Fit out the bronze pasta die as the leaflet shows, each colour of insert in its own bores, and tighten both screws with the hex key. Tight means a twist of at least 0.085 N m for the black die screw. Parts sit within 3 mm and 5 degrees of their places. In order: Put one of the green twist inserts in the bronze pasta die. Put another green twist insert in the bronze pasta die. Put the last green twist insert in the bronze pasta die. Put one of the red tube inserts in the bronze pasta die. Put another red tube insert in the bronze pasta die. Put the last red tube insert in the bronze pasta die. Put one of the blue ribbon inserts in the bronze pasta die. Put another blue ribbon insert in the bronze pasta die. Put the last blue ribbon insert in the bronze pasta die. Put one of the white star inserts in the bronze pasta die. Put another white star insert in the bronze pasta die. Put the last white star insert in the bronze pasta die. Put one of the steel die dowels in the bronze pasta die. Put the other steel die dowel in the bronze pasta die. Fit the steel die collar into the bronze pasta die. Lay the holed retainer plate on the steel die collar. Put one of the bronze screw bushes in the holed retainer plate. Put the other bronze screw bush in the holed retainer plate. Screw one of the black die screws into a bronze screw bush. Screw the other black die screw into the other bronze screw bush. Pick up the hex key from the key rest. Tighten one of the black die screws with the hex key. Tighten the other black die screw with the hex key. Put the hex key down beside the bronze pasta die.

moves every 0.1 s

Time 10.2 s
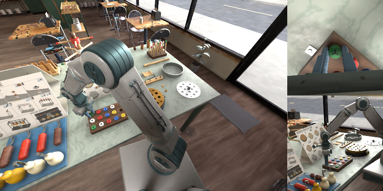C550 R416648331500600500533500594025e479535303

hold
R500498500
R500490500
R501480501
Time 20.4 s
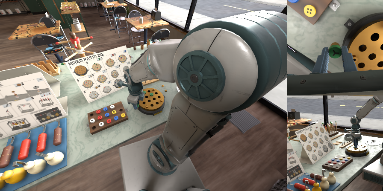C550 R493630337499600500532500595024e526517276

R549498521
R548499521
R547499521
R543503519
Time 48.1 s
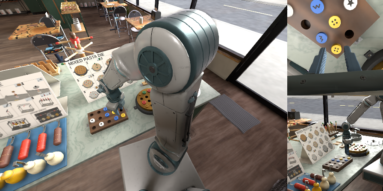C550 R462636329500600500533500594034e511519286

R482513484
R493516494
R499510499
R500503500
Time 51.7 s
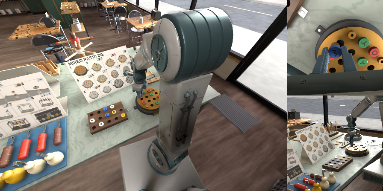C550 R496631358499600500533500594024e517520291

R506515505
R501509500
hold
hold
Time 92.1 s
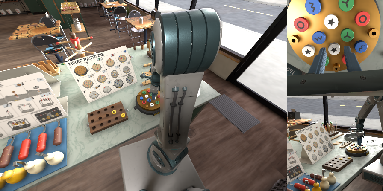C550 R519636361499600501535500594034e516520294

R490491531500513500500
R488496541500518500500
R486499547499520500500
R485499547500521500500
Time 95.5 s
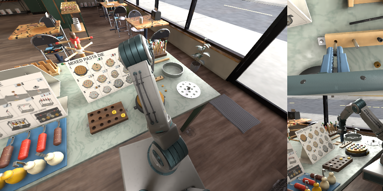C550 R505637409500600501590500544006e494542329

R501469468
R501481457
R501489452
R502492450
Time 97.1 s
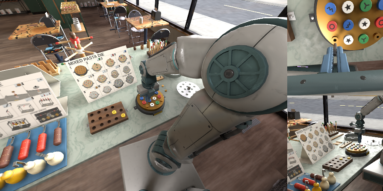C550 R507625343499600500590500544006e536518275

R500500500
hold
R500501500
R500505500
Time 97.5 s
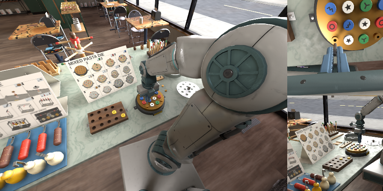C550 R507625343499600500590501543006e535518275

R500510501
R499513501
R500512500
R500510500
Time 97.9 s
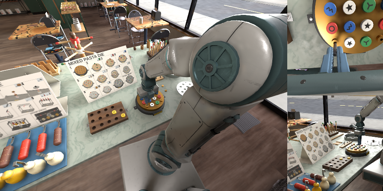C550 R506630343499600500590501543006e531518278

R500507500
hold
R500501500
hold
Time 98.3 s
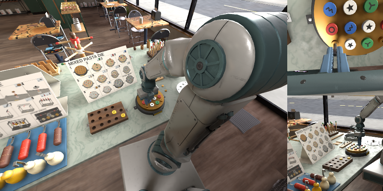C550 R506632343499600500590501543006e529518279

hold
R500507500
R500514500
R500517500
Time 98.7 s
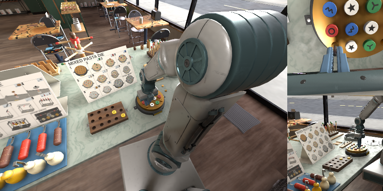C550 R506636343499600500590501543006e526518280

R501515500
R501509500
hold
hold
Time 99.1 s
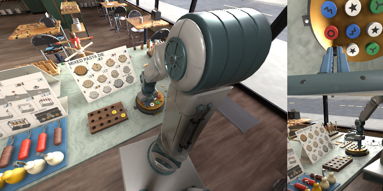C550 R506639343499600500590501544006e522518283

R500500500500500499514
hold
hold
hold
R500499500
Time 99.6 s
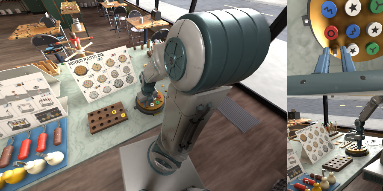C550 R506639343500600500590500543020e522518283

R500492500
R500484503
R502484513
R503489526
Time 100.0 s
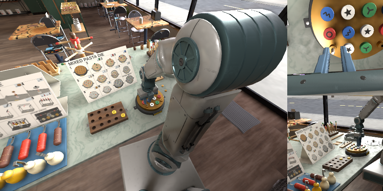C550 R507633347500600500590500544020e525518282

R504495540
R505499548
R505500551e459513537
R506500552e465516538
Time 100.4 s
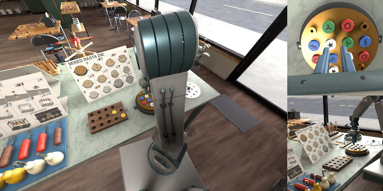C550 R509632368500600500590500544020e509521294

R506500551e473518539
R506501551e480519540
R506501551501500501500e485521540
R506500551
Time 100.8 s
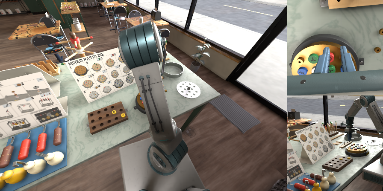C550 R512632390499600500590500544020e499530312

R506500551
R506501551
R505504546
R504507538
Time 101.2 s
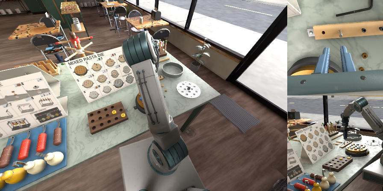C550 R514633411500600500590500544020e498541329

R503512523
R501516510
R500511502
hold
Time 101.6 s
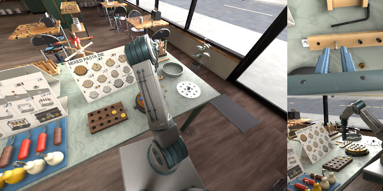C550 R515638415499600500590500544020e498546336

hold
hold
R500505500
R501511500
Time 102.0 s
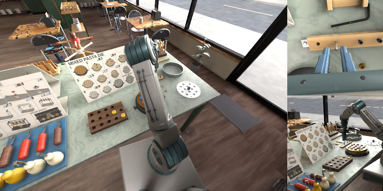C550 R515640415499600501590500544020e498546336

R501513499
R501512499e495505504
R500509500e495505503
R499505500
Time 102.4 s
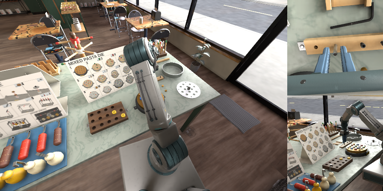C550 R515645415499600501590500544020e497549337

hold
hold
R500500500500500500480
hold
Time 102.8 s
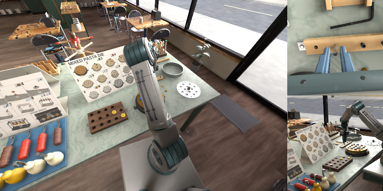C550 R515644415499600501590500544007e497549337

hold
hold
R500499500
R500492498
R501484495
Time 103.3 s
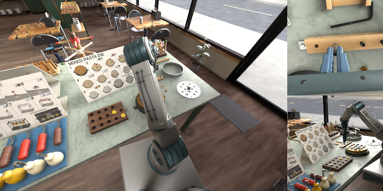C550 R515642415499600501590500544006e497548336

R503477482
R504475468
R505474460
R505475458
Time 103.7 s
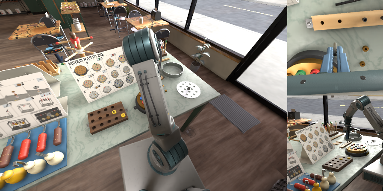C550 R517631401499600501590500544006e499537325

R505476457
R506477458
R505481463
R504487470
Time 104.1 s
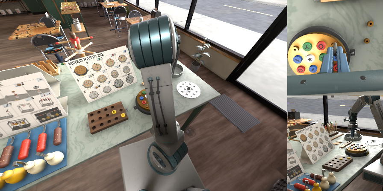C550 R519623384499600501590500544006e506526307

R502498482
R501508493
R500508499
R500503500
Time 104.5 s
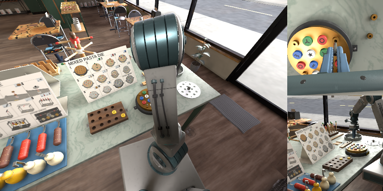C550 R519624380499600501590500544006e508524303

hold
hold
R501505500e494502503
R501511499e493503505
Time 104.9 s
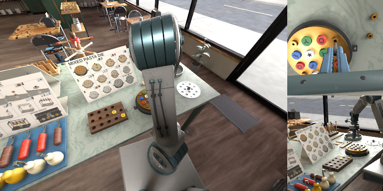C550 R520626380499600501590500544006e506525304

R500513499
R502512499
R501509500
R500507500
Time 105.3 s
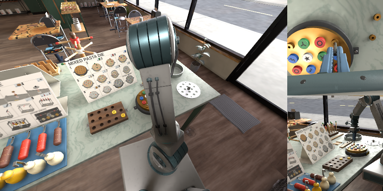C550 R520631380499600500590501544006e505526306

R500504500
hold
hold
R500507500
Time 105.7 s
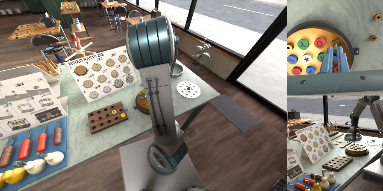C550 R520632380499600501590500544006e505526307

R500514500
R500517500
R501515500
R501509499
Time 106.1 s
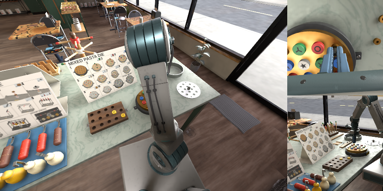C550 R520638380499600501590501544006e503528310

R501504499499500499500
hold
hold
R501502499500500500514
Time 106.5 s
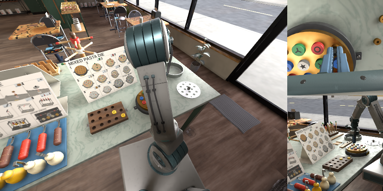C550 R520639380499600501590500544006e503528311

hold
hold
hold
R500494500
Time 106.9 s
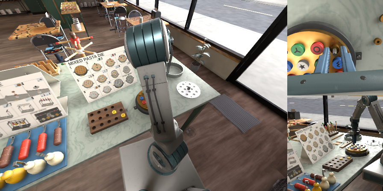C550 R520639380500600501590500544020e503528311

R500485501
R505481507500497500500
R514484518499492500500
R523489530499488500506
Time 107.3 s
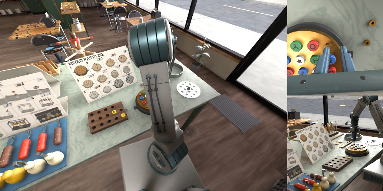C550 R524632385500600500586500551020e505528311

R530494538500484500500
R533496542500482500500
R535496543500482500500e511521537
R535496542500482500500e514522536
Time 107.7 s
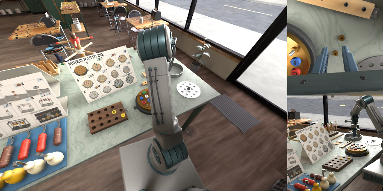C550 R539629403500600499570501572026e509535326

R534496542501481500500e519523535
R535496543501481500500e523525534
R535496542500482500500e526529534
R533496540500483500500e528531532
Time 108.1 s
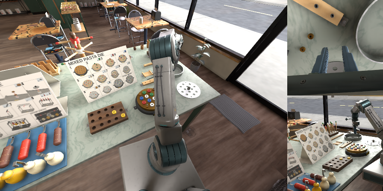C550 R554627422500600499547501588026e519547342

R530498538501483500500e528532529
R523504529501487500500
R512513515501494500500
R504513505
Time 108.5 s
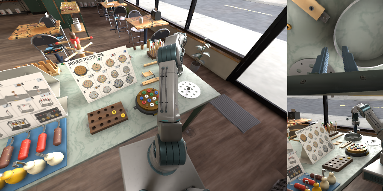C550 R562631432500600499533501595026e528559352

R500506501
hold
hold
hold
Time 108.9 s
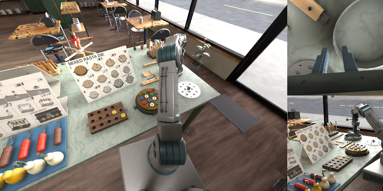C550 R562631432500600500533500594026e529559352

R501508499
R501516497
R501523497
R500526498
